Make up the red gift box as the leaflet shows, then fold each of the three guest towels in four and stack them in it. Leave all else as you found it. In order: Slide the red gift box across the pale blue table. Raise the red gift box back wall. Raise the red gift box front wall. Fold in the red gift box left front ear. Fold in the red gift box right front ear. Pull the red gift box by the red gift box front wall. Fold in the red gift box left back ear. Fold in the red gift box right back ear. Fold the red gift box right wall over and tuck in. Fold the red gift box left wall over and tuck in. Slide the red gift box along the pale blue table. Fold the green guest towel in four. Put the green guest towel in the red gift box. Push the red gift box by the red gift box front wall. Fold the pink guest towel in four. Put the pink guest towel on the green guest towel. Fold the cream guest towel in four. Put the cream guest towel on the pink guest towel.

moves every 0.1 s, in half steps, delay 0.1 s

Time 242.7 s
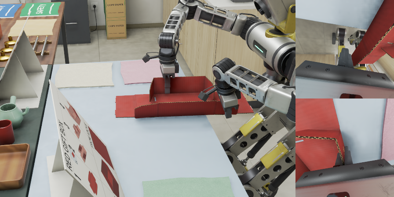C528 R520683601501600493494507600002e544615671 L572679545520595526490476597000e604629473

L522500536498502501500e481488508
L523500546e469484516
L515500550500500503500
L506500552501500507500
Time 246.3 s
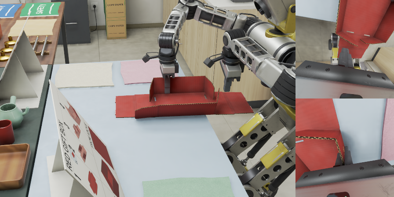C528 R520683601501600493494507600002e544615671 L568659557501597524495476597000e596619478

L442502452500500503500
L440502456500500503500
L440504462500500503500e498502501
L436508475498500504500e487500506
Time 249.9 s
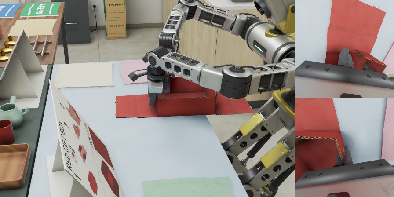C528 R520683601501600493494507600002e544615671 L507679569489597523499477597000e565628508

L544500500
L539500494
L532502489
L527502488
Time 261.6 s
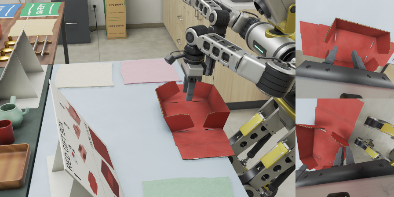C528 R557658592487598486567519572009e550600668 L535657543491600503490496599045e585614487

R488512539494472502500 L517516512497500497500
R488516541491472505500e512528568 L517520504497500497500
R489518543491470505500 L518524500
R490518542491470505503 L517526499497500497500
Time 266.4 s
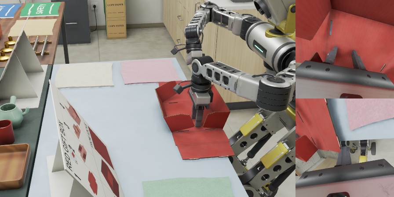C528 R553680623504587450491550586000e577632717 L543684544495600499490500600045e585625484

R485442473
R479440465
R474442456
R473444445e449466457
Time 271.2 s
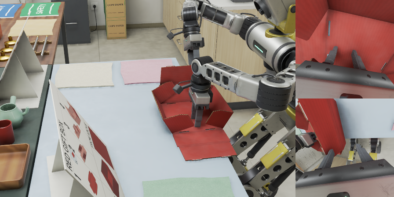C528 R547657603507587451487550586069e558621700 L542684544494600499490500599045e585625484

R495504525
R496504514
hold
hold
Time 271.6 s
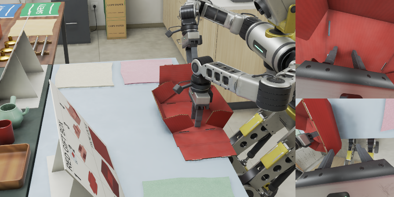C528 R546658608507587451487549586069e561622703 L542684544494600499490500599045e585625484

hold
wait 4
L503508500500494497500
L504500499500488497503
L503488497502480499500
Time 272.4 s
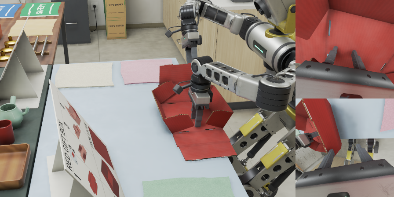C528 R546658607507587451487549586069e561622703 L543684544496600499484500599048e585625484

L500474497500474500504
L499466496500472500500
L500466497499472498500
L500468497500472497500
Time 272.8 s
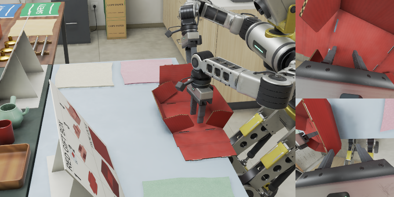C528 R546658607507587451487549586069e561622703 L543677543497600498463500593050e585622484

L500468497500472497504
L499468496500472500500
L499470496500472500505
L499474496502472499500
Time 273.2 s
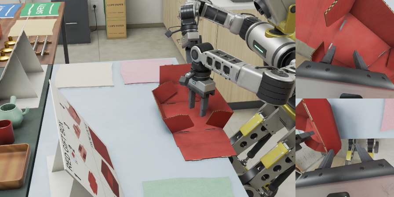C528 R546658607507587451487549586069e561622703 L543671542497600498447500585059e586619485

L499478496502472499505
L499480496502472499500e504484502
L501482494502472499505
L501482494500472500500
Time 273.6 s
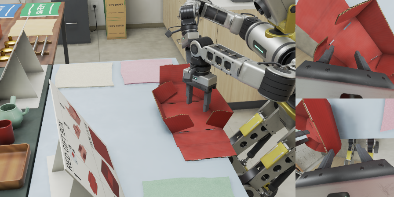C528 R546658607507587451487549586069e561622703 L543666541499600499430500571070e587616485

L499482493500472497505
L499482493500472497500
L499482496502472499504
L501482494500472500500
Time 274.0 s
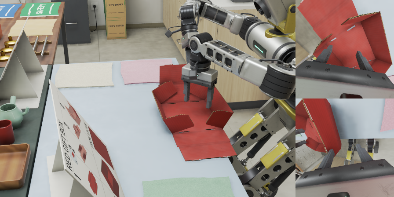C528 R546658607507587451487549586069e561622703 L543662540500600499416501555079e588615485

L499484493500472500505
L499486493502472499500
L501488489502470499505
L502494483500472500500
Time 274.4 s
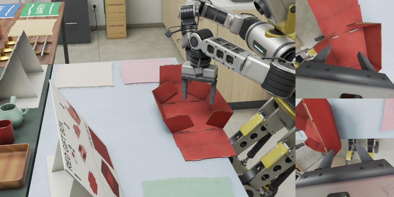C528 R546658607507587451487549586069e561622703 L543659538501600500406501535089e589614484

L502500477500472500504
L502502475500472500500
L502502475500472500505
L502502475500472500500e518496490
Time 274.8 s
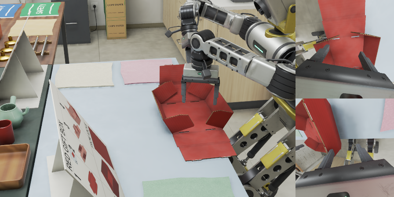C528 R546658607507587451487549586069e561622703 L543659533501600500401501514098e592614482

L501502476500472500504
L501502476498472501500
L502502477497472500500
L502502480500478500500
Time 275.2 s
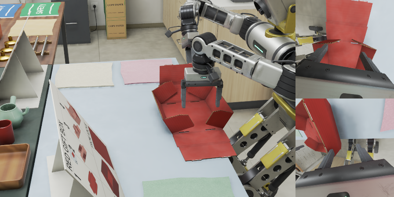C528 R546658607507587451487549586069e561622703 L543659528501600500400501493102e596614480

L501502486500484500500
L502502493
L500500497500498500503
hold
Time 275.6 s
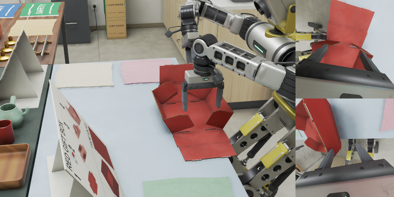C528 R546658607507587451487549586069e561622703 L544659526501600500401501485105e597615479

L500500500
hold
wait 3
L497506497500494500500
L495512494500490500500
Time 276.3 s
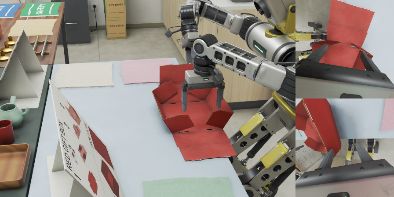C528 R546658607507587451487549586069e561622703 L543660526501600500401501484105e597615479

L495516494
L497514497
L500510500
L500508500500500500489
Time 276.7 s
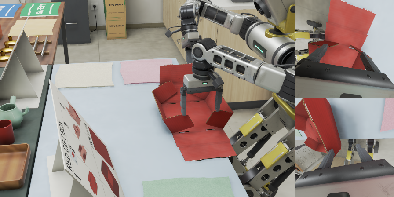C528 R546658607507587451487549586069e561622703 L543663525501600500402501481104e597616478

L500508500
L500508500500500500482
L500510500
L500510500500500500491
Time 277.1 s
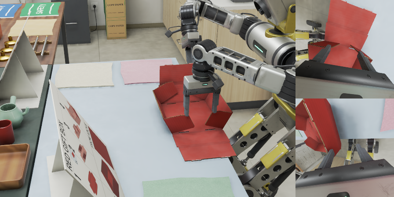C528 R546658607507587451487549586069e561622703 L543664525500600500402500481075e597616478

L501514502
L501512502500500500491
L501516502
L500514500500500500491
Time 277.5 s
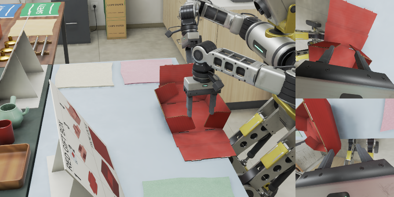C528 R546658607507587451487549586069e561622703 L543664525500600500402500481065e597617478

L500516500502500499500
L500514500502500499492
L501516502
L501512502
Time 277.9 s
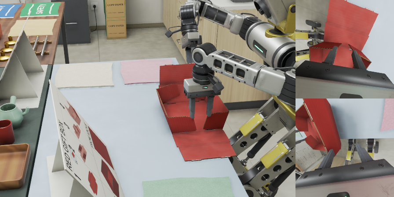C528 R546658608507587451487549586069e561622703 L543666525500600500402500480046e597618478

L500512503
L500514503
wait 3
L501514502502500499495
hold
L500514500
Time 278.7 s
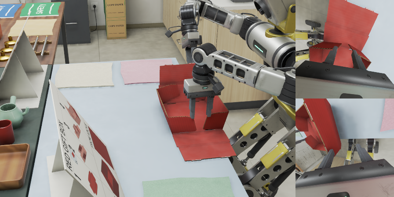C528 R546658608507587451487549586069e561622703 L543667525500600500402500480039e597618478

hold
hold
L500512503
L500514503500502500494
L500516503
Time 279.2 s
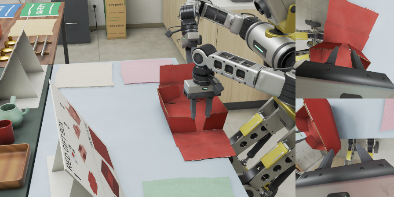C528 R546658607507587451487549586069e561622703 L543667525500600500402500480032e597618478

L500512500502500499497
L500514500
L500512500502500499497
L500512500
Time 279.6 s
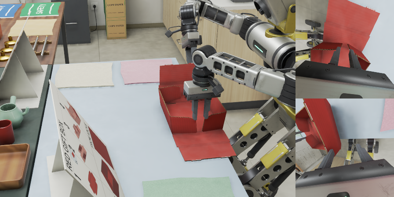C528 R546658608507587451487549586069e561622703 L543668525500600500402500480023e597619478

L500510500
hold
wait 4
R499502493499500498503
R501504486499500498505
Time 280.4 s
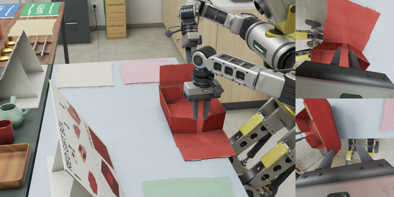C528 R546658607508587451487550586072e560622703 L543668525500600500402500480023e597619478

R504500471
R506494456
R507494445
R508500441
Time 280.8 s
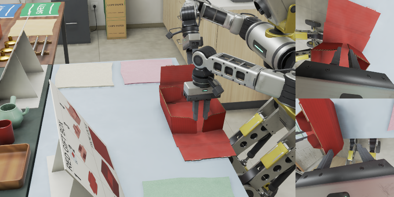C528 R547658600508587451487550586074e555620696 L543668525500600500402500480023e597619478

R508506441e472484450
R508512444e475488454
R506518451e477496457
R506522456e481498461
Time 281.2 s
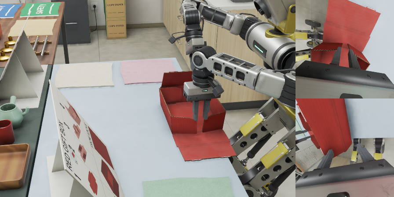C528 R549660586508587451487550586074e549618685 L543669525500600500402500480023e597619478

R505522465
R504520471
R502522477
R502526480498500501497
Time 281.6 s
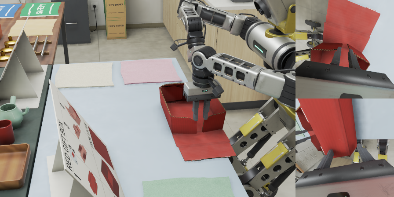C528 R550663581508587451487550586074e546618679 L543669525500600500402500480023e597619478

R501528486
R502524493
R500516497
hold
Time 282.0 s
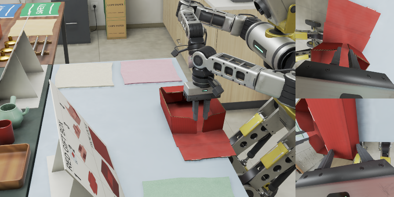C528 R550668578507586450487551585071e545620678 L543669525500600500402500480023e597619478

hold
hold
R499508498506498501500
R499516498508500501496
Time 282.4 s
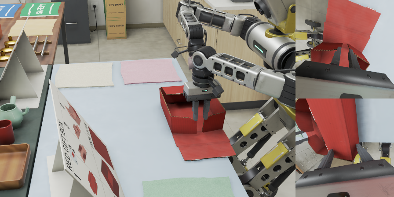C528 R550669578507587451487550586071e545620677 L543669525500600500402500480023e597619478

R499518498511500501500
R500518500513500503496
R498516501514500501500
R500516503514500501495
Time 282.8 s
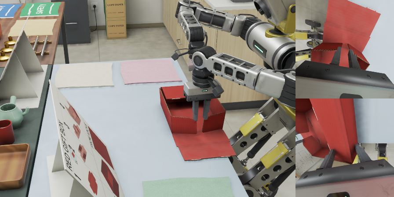C528 R550672578506590457486543589063e544619673 L543669525500600500402500480023e597619478

R500516503515500503500
R500516503518500503493
R498514504517500502500
R498516504517500502493 L500508503
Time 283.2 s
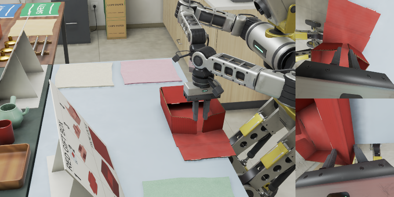C528 R550675579505595468486532594052e543617667 L543669525500600500402500480023e597619478

R499516506515500503500
R498516504514500501493
R498512507514500501500
R498512504513500503494
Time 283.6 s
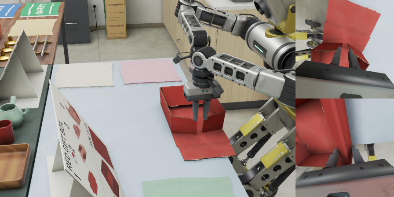C528 R550677580503598479486521597039e543615663 L543669525500600500402500480023e597619478

R499510506513500503500
R498510504511500501494
R498508507511500501500
R498508504508500501494
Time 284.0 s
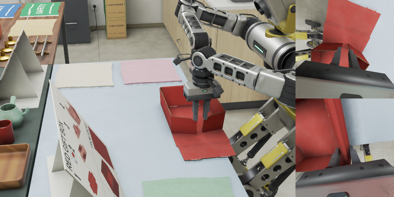C528 R550678582502599488485512598029e543613659 L543669525500600500402500480023e597619478

R498506507508500501500
R499506506508498501500
hold
R498508504
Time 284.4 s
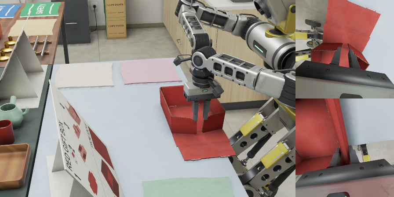C528 R550678582501600493485507599025e543613657 L543669525500600500402500480023e597619478

R498508504503500500500
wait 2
R498506504503500500496e502494496
R499504506503500500492
R498502507506500501500
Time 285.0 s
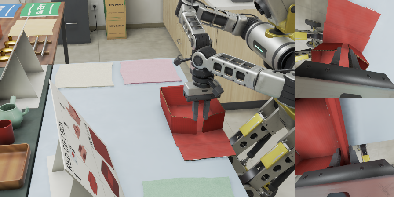C528 R550678582501600493485507599025e543612657 L543669525500600500402500480023e597619478

R498504507508500501490
hold
R499504506507500502490 L500508500500500500497
R498504507510500502500
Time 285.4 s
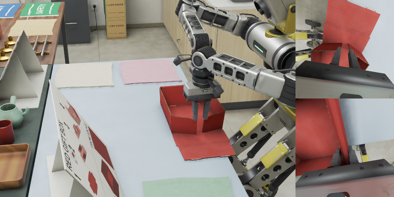C528 R549678583501600495485505599023e543611656 L543669525500600500402500480024e597619478

R498504507
hold
R499504506
hold
R499506506
hold
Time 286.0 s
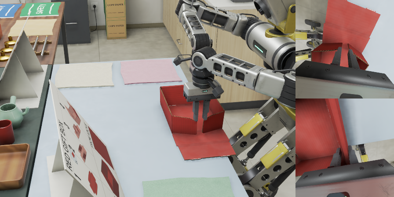C528 R549678583501600497485503599022e543611656 L543669525500600500402500480020e597619478

hold
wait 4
R500506503503500500510
R500506500500500500507
R500506497
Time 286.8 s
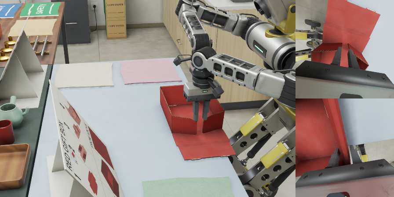C528 R549679583501600496485504599029e543612656 L543669525500600500402500480020e597619478

R500508497501498502503
R500514497
R499518496500500500500
R500516497
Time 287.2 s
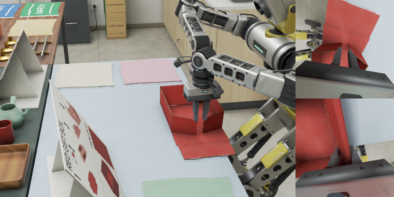C528 R549681583500600496485504599033e543613655 L543669525500600500402500480020e597619478

R500514497
R500512497
hold
R500504497
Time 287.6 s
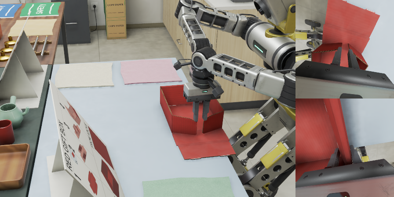C528 R550683583500600497485503599033e543613655 L543669525500600500402500480020e597619478

hold
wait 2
R499502498499500498493
R500502500497500500490
R500502500497500500490 L500502500500502500503
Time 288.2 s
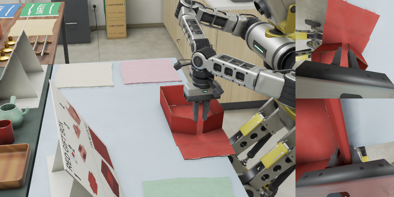C528 R550683583501600496485504599028e543614655 L543669525500600500402500480020e597619478

R498502501497500500490
R498502501497500500490
R500502503500500500490
R498502501500500500490
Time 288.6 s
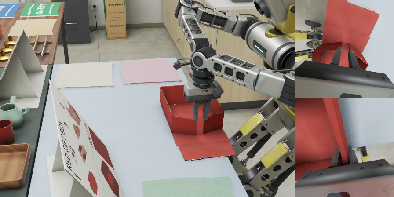C528 R549683583501600494485506599020e543614657 L543669525500600500402500481023e597619478

R498502501500500500490
R498502501500500500491
R500502500503500500492
R500502500503500500492
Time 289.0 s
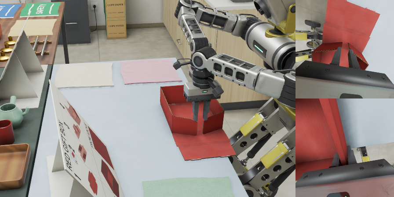C528 R549683584501600494485506599015e543614657 L543669525500600500402500481022e597619478

R499502498501500502493
R499502498500500500494
R499502498500500500494
R499502498497500500494
